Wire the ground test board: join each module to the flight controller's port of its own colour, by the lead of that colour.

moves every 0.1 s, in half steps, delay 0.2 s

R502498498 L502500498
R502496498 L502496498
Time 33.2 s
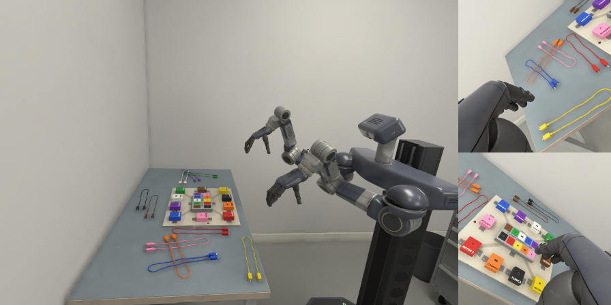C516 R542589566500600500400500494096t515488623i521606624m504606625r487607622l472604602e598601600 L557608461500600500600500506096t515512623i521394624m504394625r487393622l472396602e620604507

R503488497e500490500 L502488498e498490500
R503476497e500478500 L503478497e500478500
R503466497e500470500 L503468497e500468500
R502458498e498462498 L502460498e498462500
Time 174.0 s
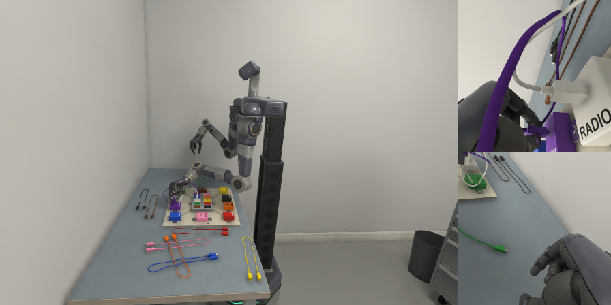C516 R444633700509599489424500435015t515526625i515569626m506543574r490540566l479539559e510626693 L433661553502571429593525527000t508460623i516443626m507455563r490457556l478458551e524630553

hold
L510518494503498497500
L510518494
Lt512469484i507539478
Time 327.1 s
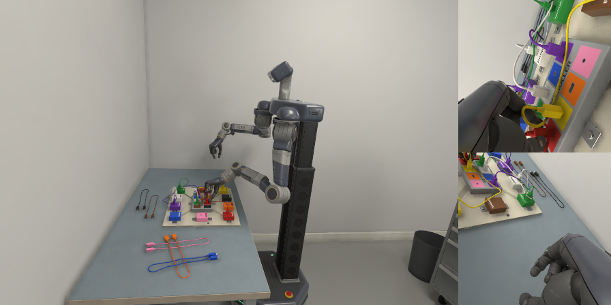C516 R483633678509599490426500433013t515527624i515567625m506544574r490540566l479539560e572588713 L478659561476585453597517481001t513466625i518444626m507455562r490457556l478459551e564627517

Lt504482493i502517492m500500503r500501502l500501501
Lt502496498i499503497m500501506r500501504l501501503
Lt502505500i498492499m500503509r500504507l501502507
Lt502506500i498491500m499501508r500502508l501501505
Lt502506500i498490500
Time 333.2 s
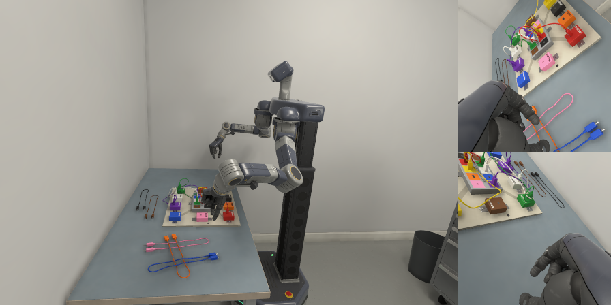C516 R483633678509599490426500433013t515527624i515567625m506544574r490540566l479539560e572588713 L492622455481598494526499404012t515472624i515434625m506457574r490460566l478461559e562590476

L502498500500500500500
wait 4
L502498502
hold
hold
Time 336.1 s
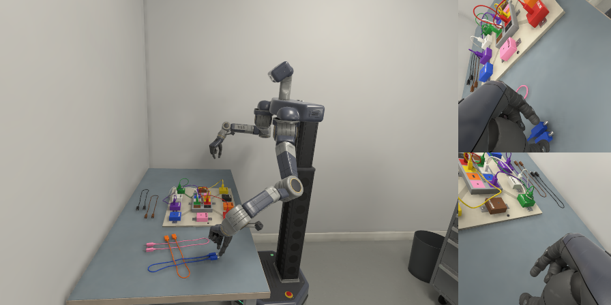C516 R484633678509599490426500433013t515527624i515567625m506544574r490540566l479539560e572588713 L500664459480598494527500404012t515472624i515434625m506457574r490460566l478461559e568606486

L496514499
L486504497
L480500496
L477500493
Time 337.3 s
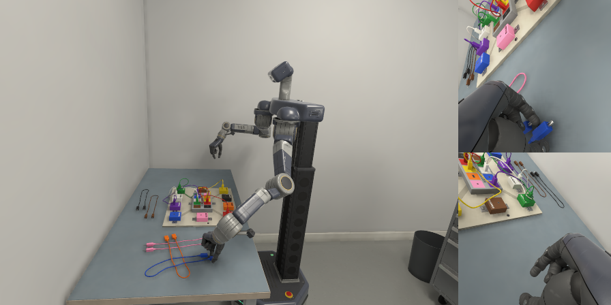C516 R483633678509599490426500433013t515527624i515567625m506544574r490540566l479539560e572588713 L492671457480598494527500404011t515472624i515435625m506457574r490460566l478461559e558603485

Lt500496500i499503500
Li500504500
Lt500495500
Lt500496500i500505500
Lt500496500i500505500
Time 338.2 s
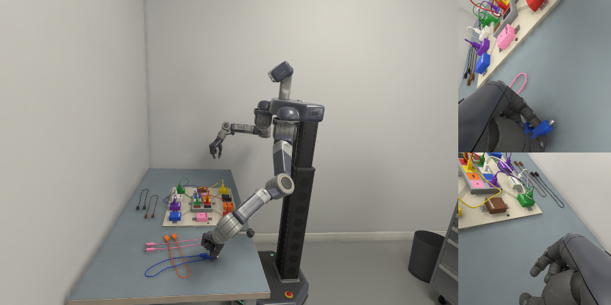C516 R483633678509599490426500433013t515527624i515567625m506544574r490540566l479539560e572588713 L492670458480598495527500404003t515465624i515439626m506457574r490460566l478461559e558603485

Lt501488495i502515494m500500497r500500497l501500497
L502500498t501486495i502515494m500500497
L502482498t501485495i502515495m500500497r500500497
L499456496500498500500t501487496i502512496m500500497r500500497l501500498e513490488
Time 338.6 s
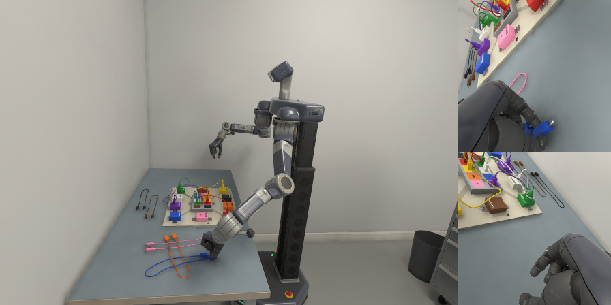C516 R483633678509599490426500433013t515527624i515567625m506544574r490540566l479539560e572588713 L492670458480598495527500404001t515464624i516441626m506457573r490460565l479461558e558603485

L488424489502492500500t501492498i501507498m500500497l500500498e508478481
L478400481506486499500t501494498i501507498m500500497r500500497l500500498e495466476
L463388471509480498500t501493498m500500497l500500498
L449388462513472499500m500500497r500499498l500499498
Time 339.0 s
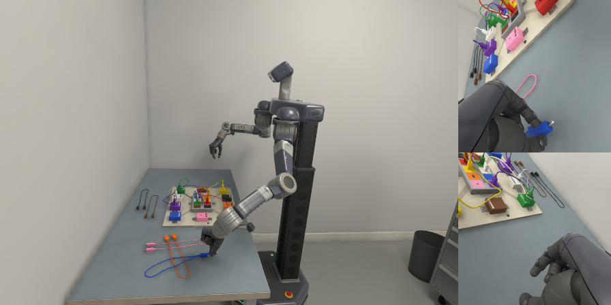C516 R483633678509599490426500433013t515527624i515567625m506544574r490540566l479539560e572588713 L491661456480598495529501404001t515464624i516441626m506456569r490460561l479460555e560601483

L439392454515462499500i501507498
L436396449518456502500
L436398449520452504500t501492498r499499499
L436400449519448506500t501491497i501509497m500499499l500499499
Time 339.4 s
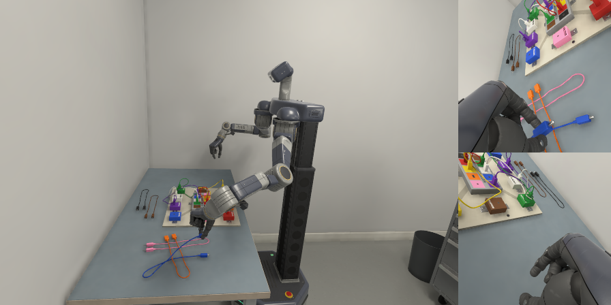C516 R483633678509599490426500433013t515527624i515567625m506544574r490540566l479539560e572588713 L480637448482598499549508413001t515465624i516441626m506456566r490459559l479460553e551589477

L439402452519444508500t501489497i502511497m500499498r500499498
L446402457518442510500t501488496i502512496r500499498l500499499
L453398463518442512500t501487496i502513495e523492491
L460394469517442516500t502485495i502515494m500500499r500499499l500500499
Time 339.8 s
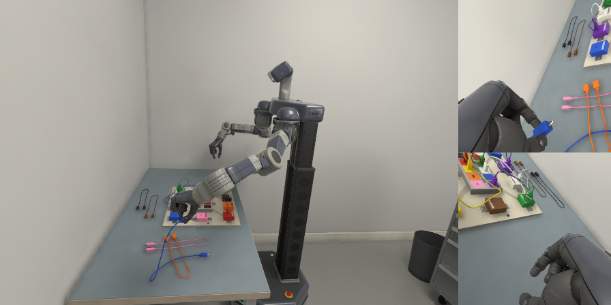C516 R483633678509599490426500433013t515527624i515567625m506544574r490540566l479539560e573588713 L465615437477597507578523442001t515464624i516441626m506455565r490458558l478459552e540573475

L468386477515444518500
L475378482513446517500i502514495
L482372490509452516500t502488496i502512496e527488488
L486370497507458516500t502489497i502510497e525476489
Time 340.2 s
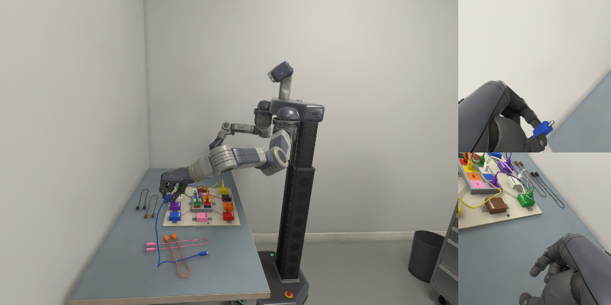C516 R483633678509599490426500433013t515527624i515567625m506544574r490540566l479539560e573588713 L454591430464593507591537484001t515464624i516442625m506455563r490457556l478458551e546573473

L494370501505466513500t501493498i501506498e511458488
L498370502504474509500m500500501l501500501e499444494
L500372502503482507500r500500501e489426495
L501380504501490504500e483422502
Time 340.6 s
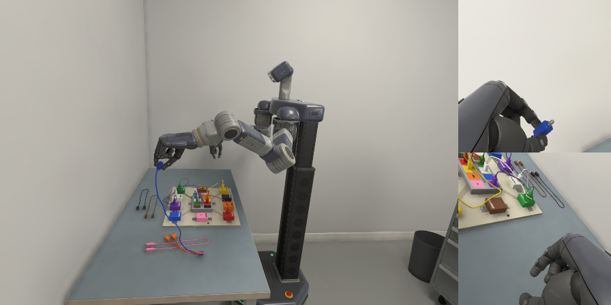C516 R483633678509599490426500433013t515527624i515567625m506544574r490540566l479539560e573588713 L450562428453588498587547515002t515464624i516441626m506455563r490457556l478458551e551567470

L503404505500494502500e484434507
L503430503
L502464500
L502488500500500502500
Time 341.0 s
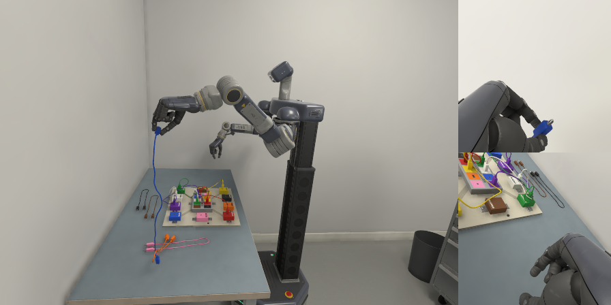C516 R483633678509599490426500433013t515527624i515567625m506544574r490540566l479539560e573589713 L450537428450587495583550524002t515464624i516441626m506455564r490457557l479458552e548551470

hold
hold
hold
hold
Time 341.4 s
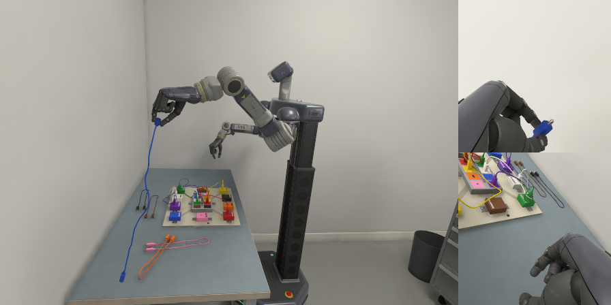C516 R483633678509599490426500433013t515527624i515567625m506544574r490540566l479539560e572589713 L450532428450586494583550524002t515464624i516441626m506455564r490457557l479458552e547548471

hold
hold
hold
hold
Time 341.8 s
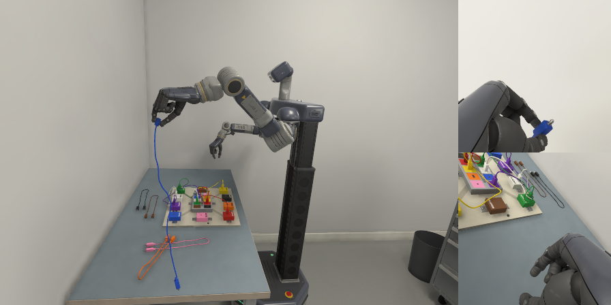C516 R483633678509599490426500433013t515527624i515567625m506544574r490540566l479539560e573589713 L450532428450586494583550524002t515464624i516441626m506455564r490457557l479458552e547548471

hold
hold
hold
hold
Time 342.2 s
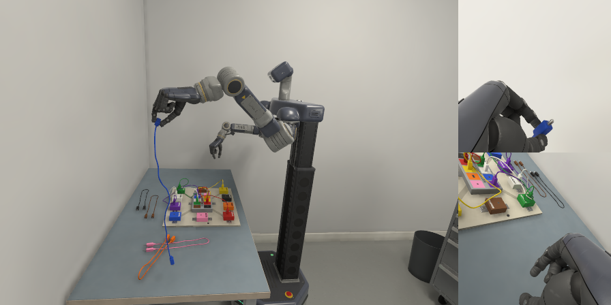C516 R483633678509599490426500433013t515527624i515567625m506544574r490540566l479539560e573589713 L450532428450586494583550524002t515464624i516441626m506455564r490457557l479458552e547548471

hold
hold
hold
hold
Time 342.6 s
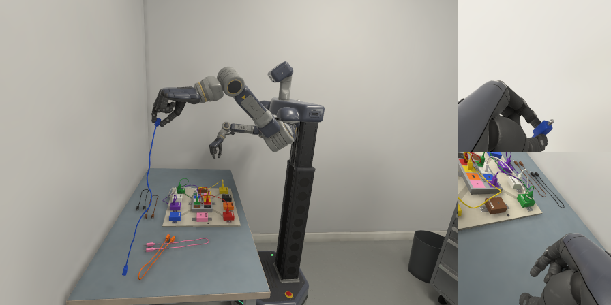C516 R483633678509599490426500433013t515527624i515567625m506544574r490540566l479539560e573589713 L450532428450586494583550524002t515464624i516441626m506455564r490457557l479458552e547548471

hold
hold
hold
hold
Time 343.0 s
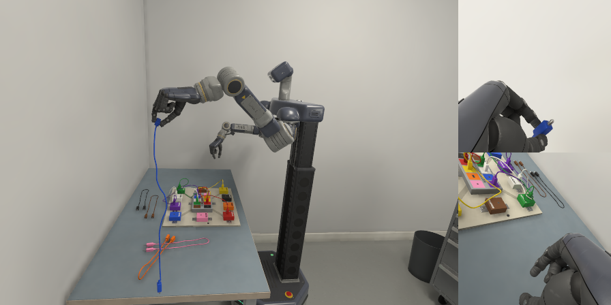C516 R483633678509599490426500433013t515527624i515567625m506544574r490540566l479539560e573589713 L450532428450586494583550524002t515464624i516441626m506455564r490457557l479458552e547548471

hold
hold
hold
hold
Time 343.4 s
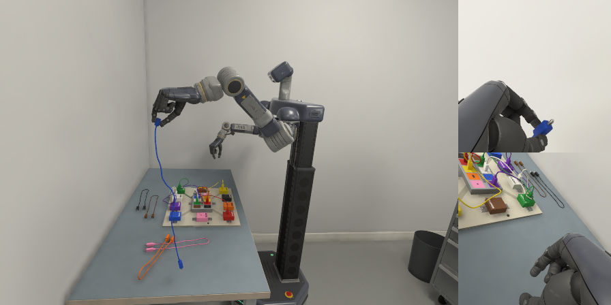C516 R483633678509599490426500433013t515527624i515567625m506544574r490540566l479539560e572589713 L450532428450586494583550524002t515464624i516441626m506455564r490457557l479458552e547548471

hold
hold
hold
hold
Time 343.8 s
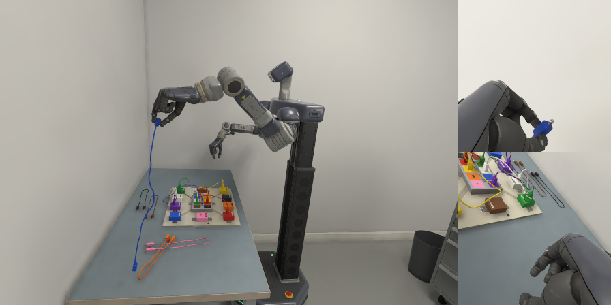C516 R483633678509599490426500433013t515527624i515567625m506544574r490540566l479539560e573589713 L450532428450586494583550524002t515464624i516441626m506455564r490457557l479458552e547548471

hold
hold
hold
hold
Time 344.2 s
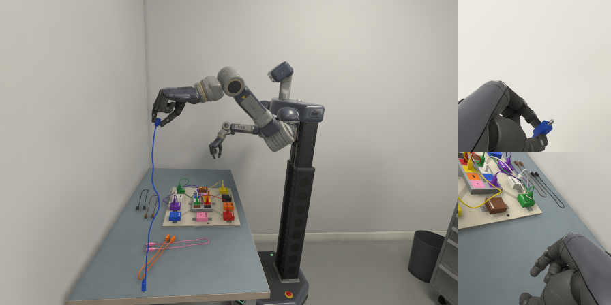C516 R483633678509599490426500433013t515527624i515567625m506544574r490540566l479539560e573589713 L450532428450586494583550524002t515464624i516441626m506455564r490457557l479458552e547548471

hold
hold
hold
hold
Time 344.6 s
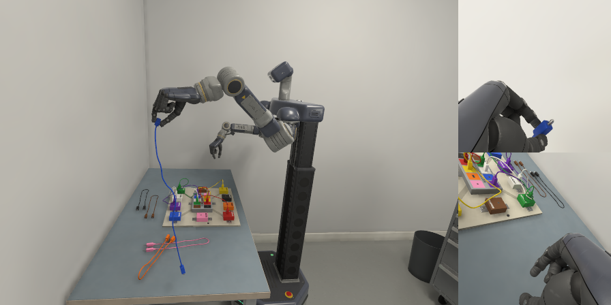C516 R483633678509599490426500433013t515527624i515567625m506544574r490540566l479539560e573589713 L450532428450586494583550524002t515464624i516441626m506455564r490457557l479458552e547548471

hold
L526498514
L549498527498500498500
L570500536i501508498m500501501l500501501
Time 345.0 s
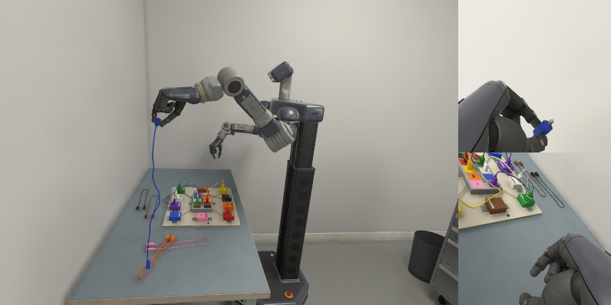C516 R483633678509599490426500433013t515527624i515567625m506544574r490540566l479539560e573589713 L450532428450586494583550524002t515464624i516441626m506455564r490457557l479458552e547548471

L579500540497500497500t500491497i501510497e567532486
L581502542495502495500t501490497i502511497m500500499r500500499l500500499e570524489
Re498500500 L580506546493504492500t501488496i502512496e567518494
L580508546492502490500t501487496i502514495
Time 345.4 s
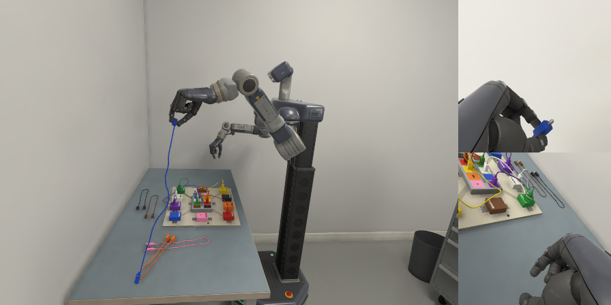C516 R483633678509599490426500433013t515527624i515567625m506544574r490540566l479539560e573588713 L464532435451587492584549524001t515464624i516441626m506456565r490457557l478459552e560555468

L577510548490502490500t501486495i502515494
L577512548488502489500
L576518547488502489500t501485495e562512508
L573524549487502487500t501486495m500500499r499499499
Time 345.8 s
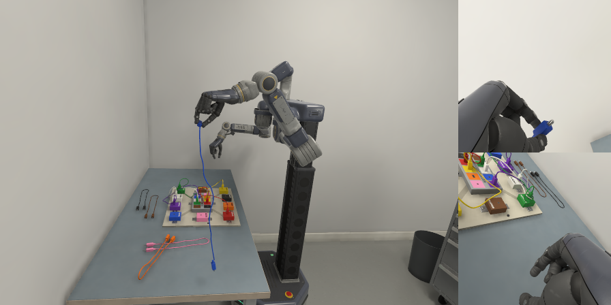C516 R483633678509599490426500433013t515527624i515567625m506544574r490540566l479539560e572588713 L481534444456589487587546519001t515464624i516442626m506455563r490457556l478459551e575560467

L569532548485504484500e537528510
L559544548485502484500e508554508
L546558543485500486500e500564510
L525572536483500486500
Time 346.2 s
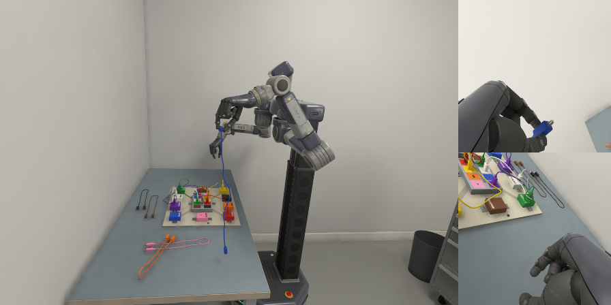C516 R484633678509599490426500433013t515527624i515567625m506544574r490540566l479539560e572588713 L497540455464591477591539513001t515464624i516442625m506455563r490457556l478459551e586564469

L503580533481502484500e493556513
L487592538479500483500e478562516
L476600542475498482500
L471606549474498480500
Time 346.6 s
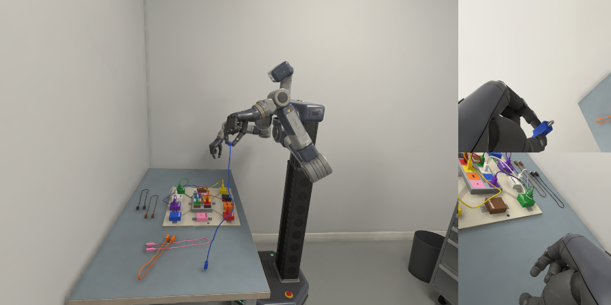C516 R483633678509599490426500433013t515527624i515567625m506544574r490540566l479539560e572589713 L503555463474590465595531508001t515464624i516442625m506455562r490457556l478459551e586578472

L467608556472498479500
L466608560471496483500e474536515
L466608562470496485500e466532513
L466606562472496486500e452530512
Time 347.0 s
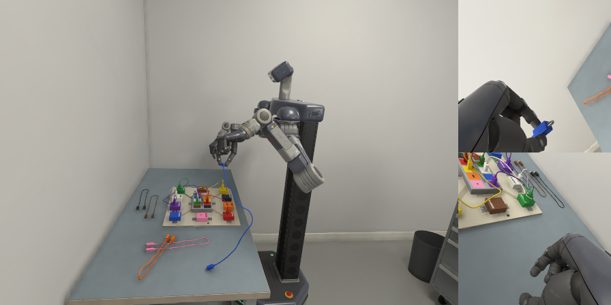C516 R483633678509599490426500433013t515527624i515567625m506544574r490540566l479539560e572588713 L498576471486585449598519505001t515464624i516442625m506455562r490457556l478459551e582590476

L466606562474494486500e440530513
L466606562474494488500e434530518
L466606562475496490500e431530526
L466608560479496491500e431534532
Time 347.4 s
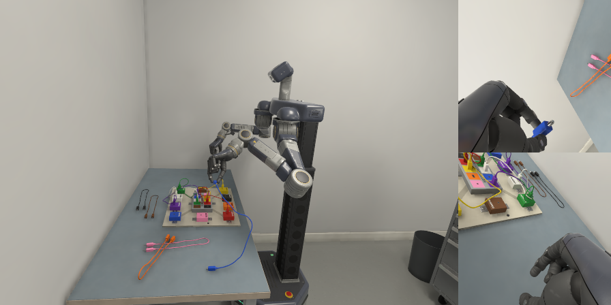C516 R483633678509599490426500433013t515527624i515567625m506544574r490540566l479539560e572589713 L489603486499572430600507506001t515464624i516442625m506455562r490457556l478459551e572597479

L467610556483496492500e436536539
L470612551485496495500e447538546
L474614545488496497500e459538548
L480614536492498498500t502485495i502514495e474534545
